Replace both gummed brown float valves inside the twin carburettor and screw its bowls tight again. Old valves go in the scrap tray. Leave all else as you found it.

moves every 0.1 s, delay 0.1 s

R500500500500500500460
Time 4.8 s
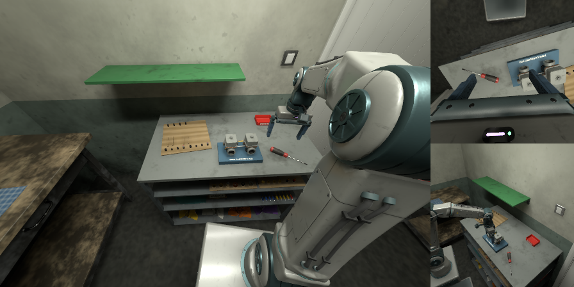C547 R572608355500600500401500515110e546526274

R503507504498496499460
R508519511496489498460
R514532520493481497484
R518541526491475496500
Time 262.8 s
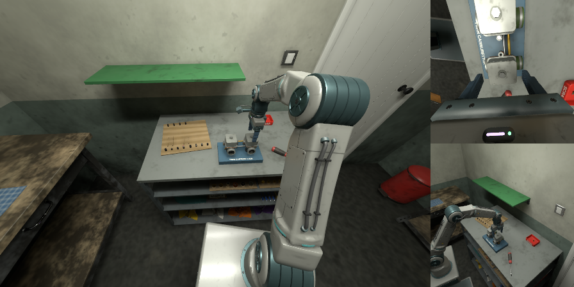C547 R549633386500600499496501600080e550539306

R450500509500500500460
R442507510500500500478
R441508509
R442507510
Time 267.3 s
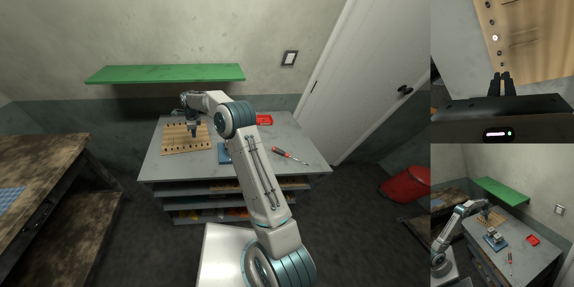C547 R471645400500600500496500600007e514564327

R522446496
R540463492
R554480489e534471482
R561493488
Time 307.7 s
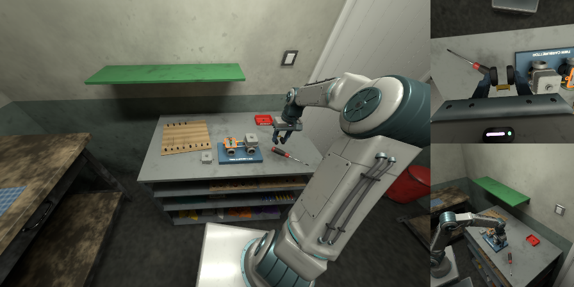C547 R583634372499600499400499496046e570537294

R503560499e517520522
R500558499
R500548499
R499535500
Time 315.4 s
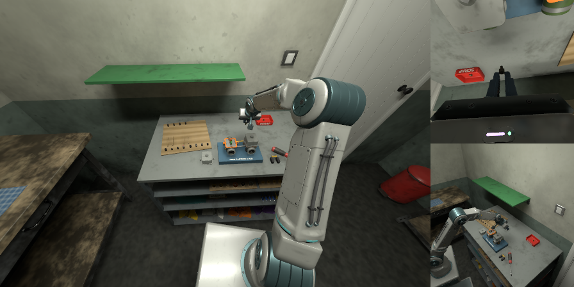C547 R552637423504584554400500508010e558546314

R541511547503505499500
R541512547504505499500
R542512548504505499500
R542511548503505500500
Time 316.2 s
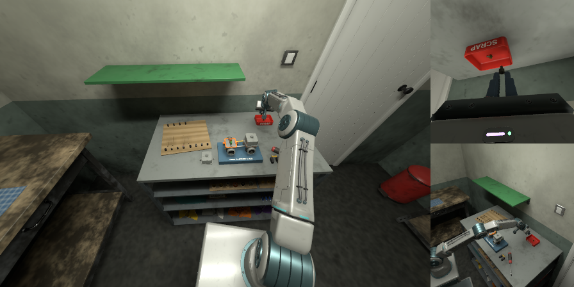C547 R585648461513580558402500521010e568586340

R516519519502502500500
R508523510
R502514504
hold
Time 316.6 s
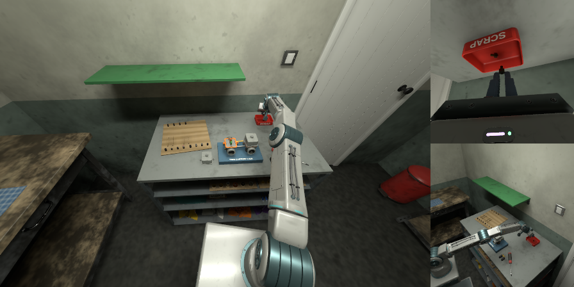C547 R589656466514579559403500523010e567601344

hold
hold
R499506500
R499512500
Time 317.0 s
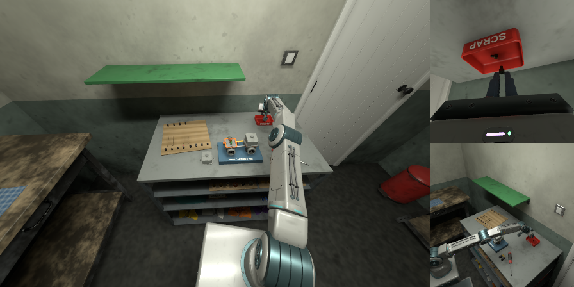C547 R589656466514579560403500523010e567601344

R499517500
R499517500
R500516500
R500514500500500500512
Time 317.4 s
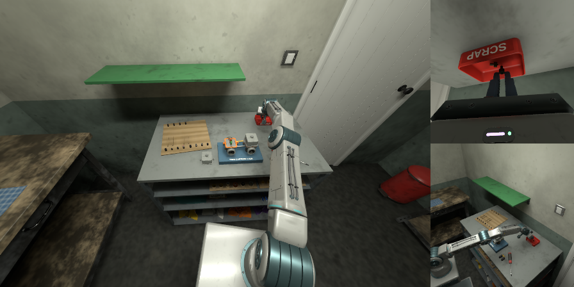C547 R589662466514579560403500523010e567603345

R500508500
hold
hold
hold
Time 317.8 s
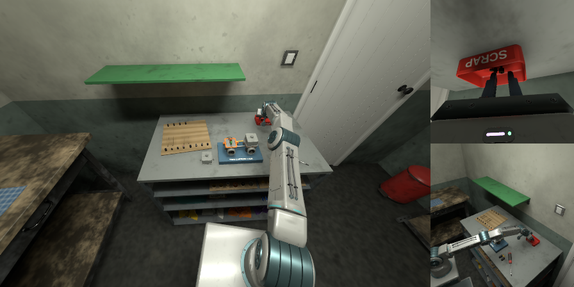C547 R589665466514579560403500523022e567605345

hold
hold
hold
hold
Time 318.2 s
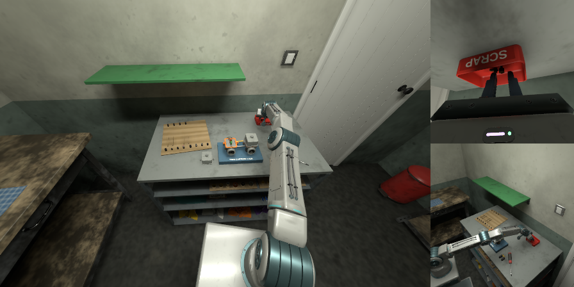C547 R589665466514579560403500523022e567604345

R500488500
R500477500
R500476500
R499482499
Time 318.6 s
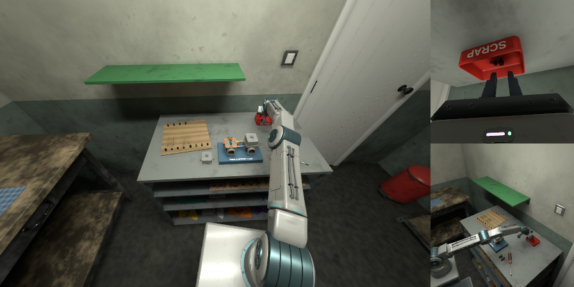C547 R589658466514579560403500523022e567601345

R495480498500499500500
R489474495500497500500
R472480487499492500500e506461487
R456490479498486500500e507453482
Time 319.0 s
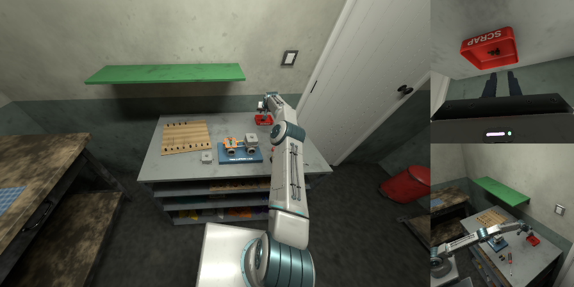C547 R583650464511579560402500518022e568591341

R445496473498483500500e503454481
R442499471498482500500e500462482
R441501471498482500500e499470485
R441501471498482500500e498477487
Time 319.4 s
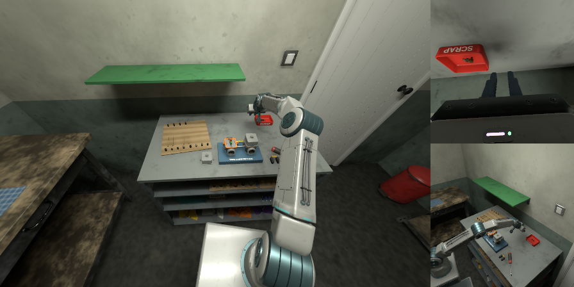C547 R559649452496581559400501492022e568574334

R441501471498482500500e498481489
R441501471498482500500e497485491
R441500471498482500500e497488493
R441500470498482500500
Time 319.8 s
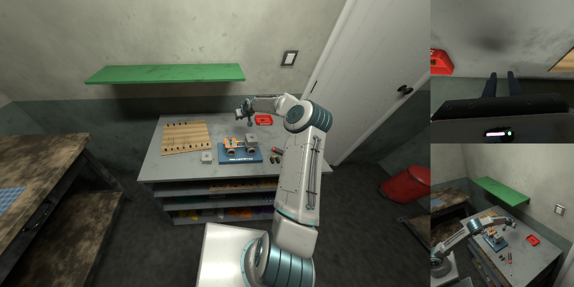C547 R534649440481582554406501466022e567566330

R441500470498482500500
R441501470498482500500
R442500470498482499500
R443500470498482499500
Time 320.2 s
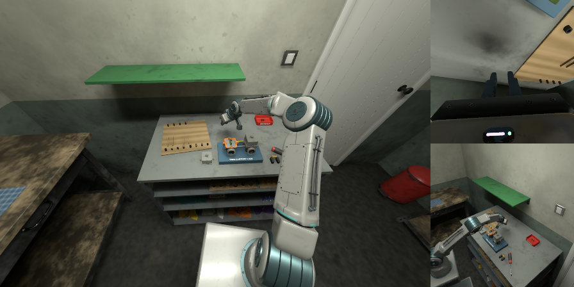C547 R512649429470583546416500446022e564564329

R442500470499482499500
R442501470499483499500
R442500470498483499500
R443500470498482499500
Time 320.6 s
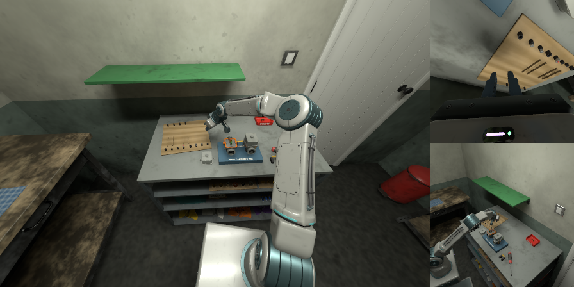C547 R487649416461585536433501426022e558563329

R443500470499482499500e483509509
R443500470499482499500
R446507471499483499500
R451515473499484499500
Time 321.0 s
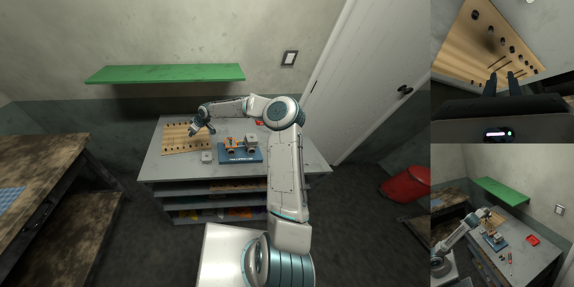C547 R460650402454586521457500409022e548567334

R466523482499489499500
R484527492
R497520498
hold
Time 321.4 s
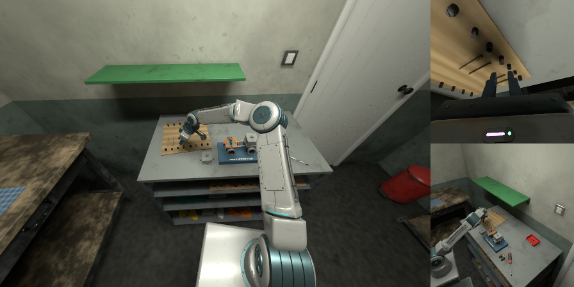C547 R451659397453587516467499406022e542572337

hold
hold
R500503500
R500506500
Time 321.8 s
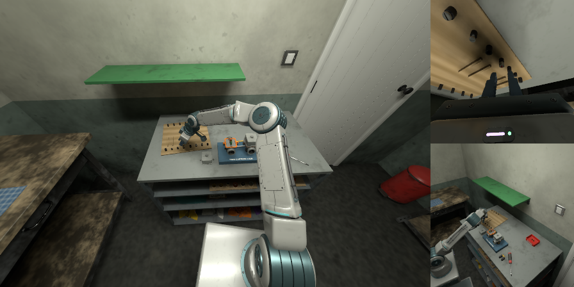C547 R451660397453587516466499406022e542573338

R500508500
R500507500
R500506500
R500506499
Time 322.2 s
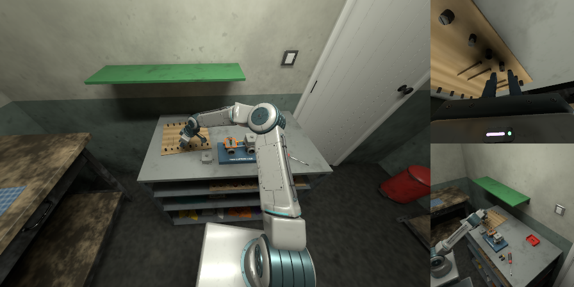C547 R451664397453587516466499406022e541574339

hold
hold
R500500500
R500500500500500500478
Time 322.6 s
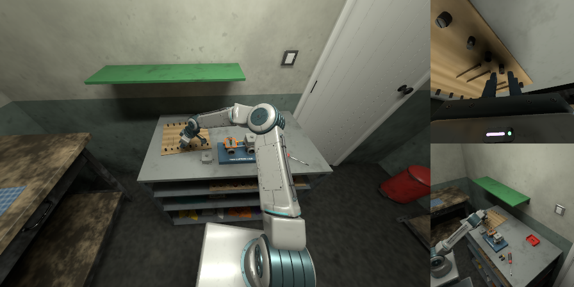C547 R451665397453587516466499406022e541575339

hold
hold
hold
hold
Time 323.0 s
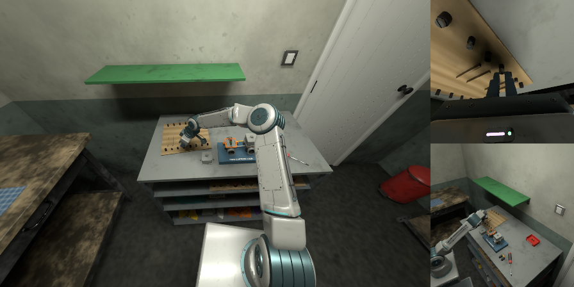C547 R451665397453587516466499406010e541575339

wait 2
R500496500
R500492500
R500488500
R501485500
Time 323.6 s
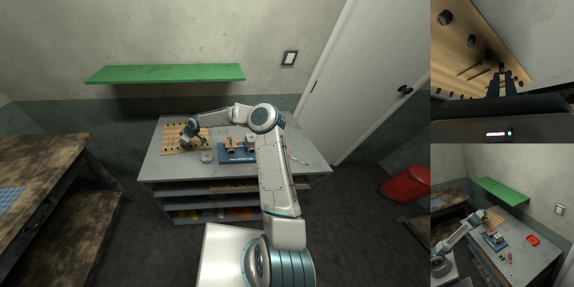C547 R450662397453587516466499406010e542573338

R507479500500503500500
R516473499500507500500
R534472497500516500500
R551474497500525500500
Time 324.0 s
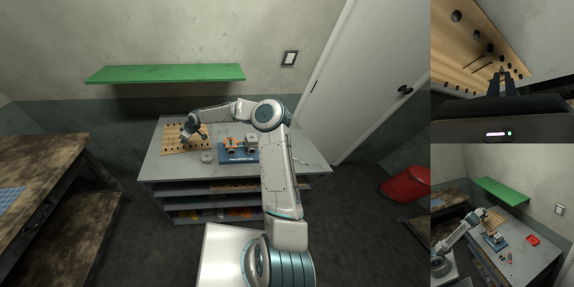C547 R454654396454587519462500408010e544568335

R560475496500529500500
R561476495500529500500e508456455
R561476495500529500500e504461455
R562476495499529500500
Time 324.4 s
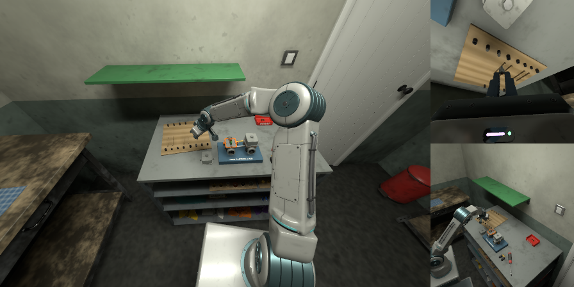C547 R477644395464587535429500429010e548548317

R562476494499530499500
R562477494500530499500
R562477494500530499500
R559482494500528500500
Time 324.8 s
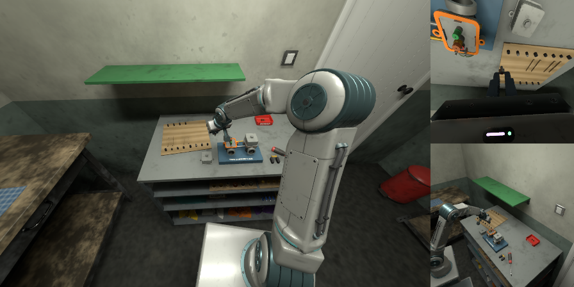C547 R504633392483587547406499467010e547534298

R541499496500520500500
R521515498499510499500
R507516500
R502506500500500500500
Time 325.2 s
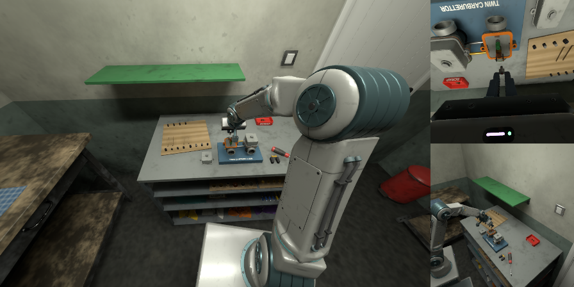C547 R522632390498587550400500496010e544531291

R500500499
hold
hold
R500504500499500500500
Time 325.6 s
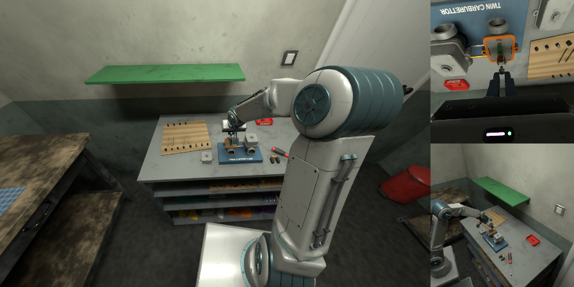C547 R522634390498587550400500496010e544531292

R500508500
R500510501499500500500
R500510500
R500509500
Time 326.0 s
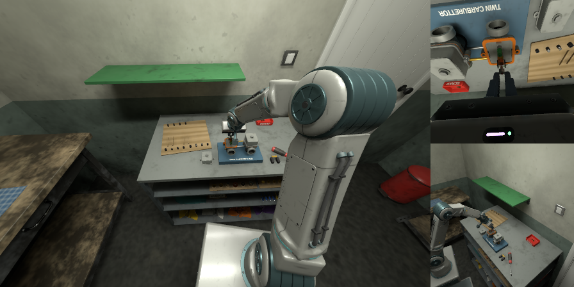C547 R522637390498588548400499496010e544532294

R500507500
R500506500
R500506499
hold
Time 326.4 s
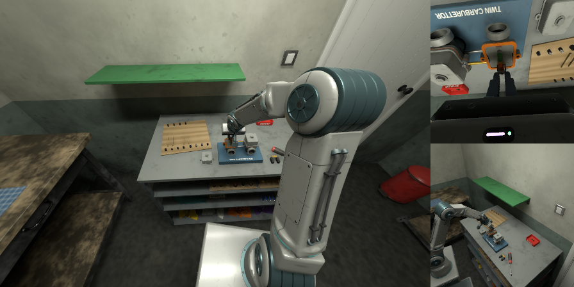C547 R522640390498588548400499496010e544533296

R500502500
hold
hold
R500502500
R500503500
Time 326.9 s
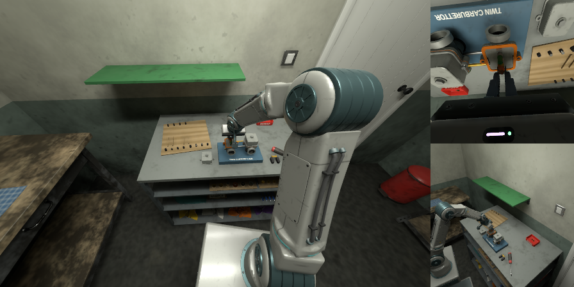C547 R522641390498587548400500496010e543533296

R500503500
R500502500500500500510
R500501500500500500506
R500499500
